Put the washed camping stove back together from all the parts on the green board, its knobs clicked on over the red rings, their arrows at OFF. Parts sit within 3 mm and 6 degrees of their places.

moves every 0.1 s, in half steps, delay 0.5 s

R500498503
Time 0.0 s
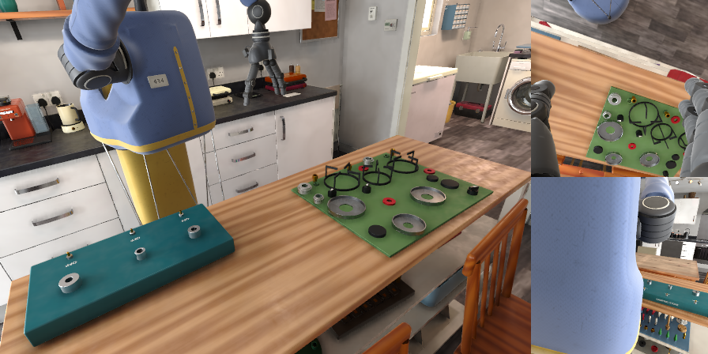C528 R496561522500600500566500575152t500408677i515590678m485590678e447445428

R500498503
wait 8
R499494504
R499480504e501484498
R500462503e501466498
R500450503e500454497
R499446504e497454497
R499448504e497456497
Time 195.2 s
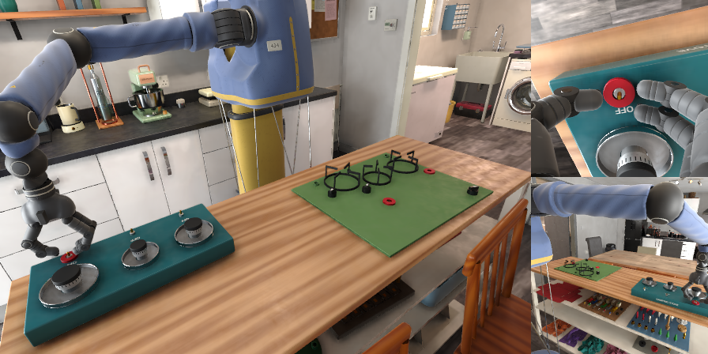C528 R360630400498600498595502531035t500470659i515528660m485528660e347510505

hold
R503478504t500494500i500506500m500506500
R506460505501500498500
R528446511
R551442517503500499500
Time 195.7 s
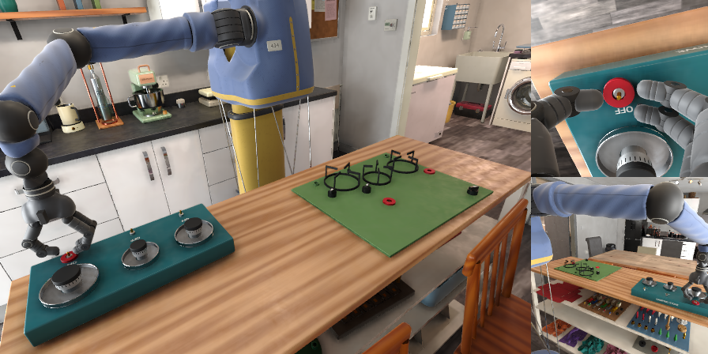C528 R360630400498600498595502531035t500471659i515528660m485528660e346510505

R578450523503500499500
R597464528504500497500
R607478530
R607484530
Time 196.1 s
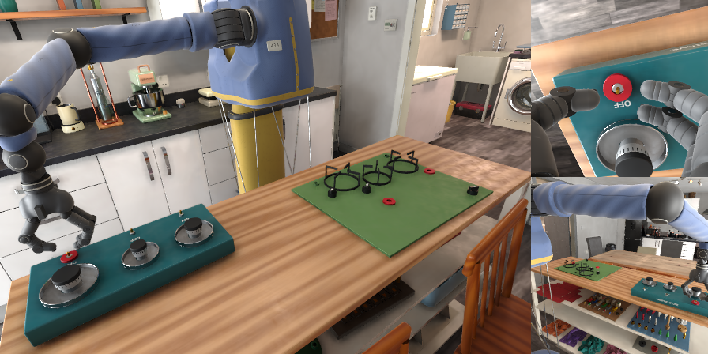C528 R363623400499600498595502531045t500465658i515533661m485533660e345510507

R607490530
R606494532
R607496530
R607496530
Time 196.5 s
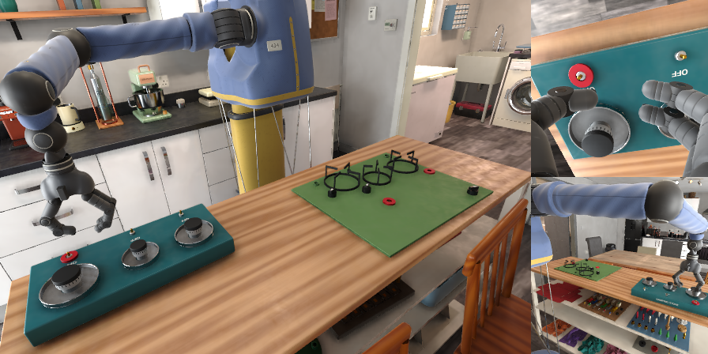C528 R378616405500600499595501531047t500465658i515534661m485534660e345509507

R606496532
R607496530
R607496530
R607498530
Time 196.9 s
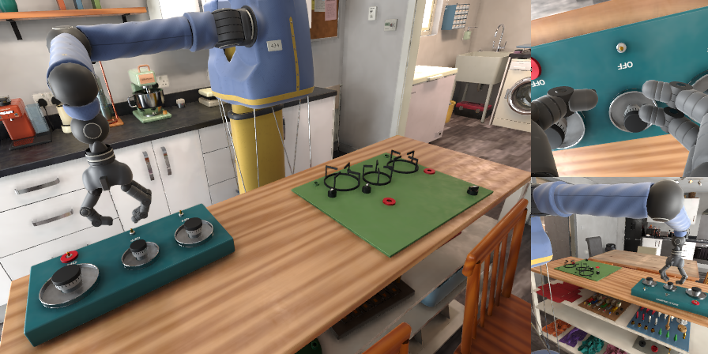C528 R401614411499600499595501531047t500465658i515534661m485534660e347508504

R606498532
R607496530
R607496530
R607496530
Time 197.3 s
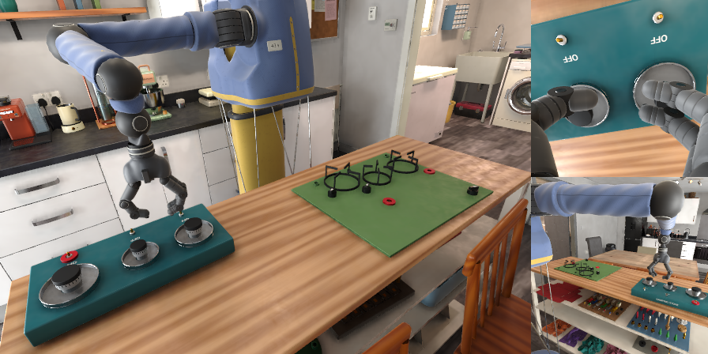C528 R424614417500600499595501531047t500465658i515534661m485534660e352507497

R605496531
R605496531
R606496532500500500500
R606498532
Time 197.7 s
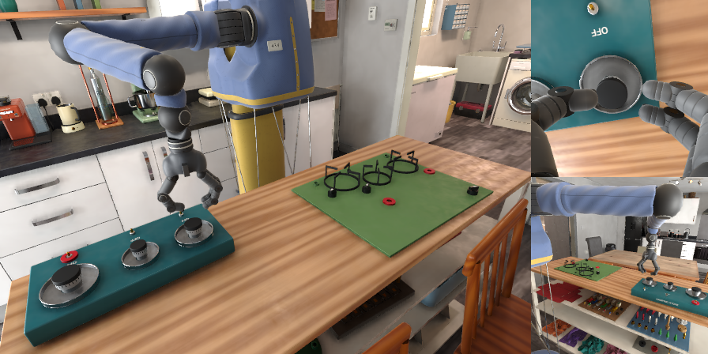C528 R447614423500600499595500531047t500465658i515534661m485534660e361506487

R607496530
R606496529
R606496529
R606496532
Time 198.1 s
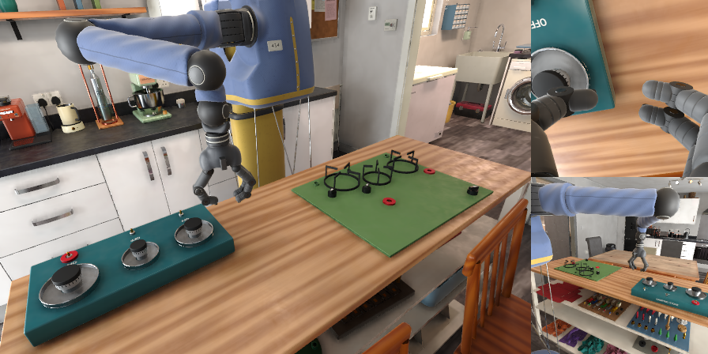C528 R470614429500600500595500531047t500465658i515534661m485534660e373505476

R606496532
R606498532
R607498530
R607496530
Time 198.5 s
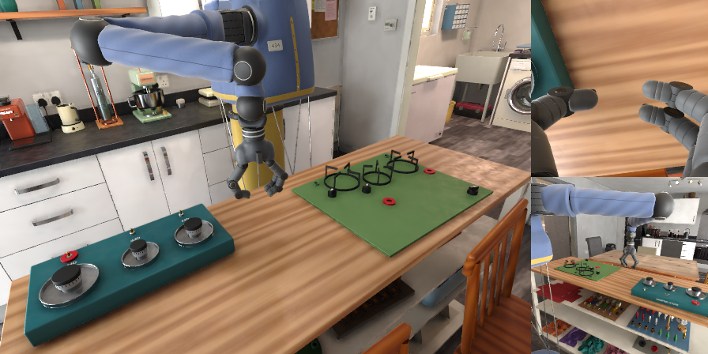C528 R492614435499600500595501531047t500465658i515534661m485534660e390506465

R605496531
R605496531
R606496529
R607496530
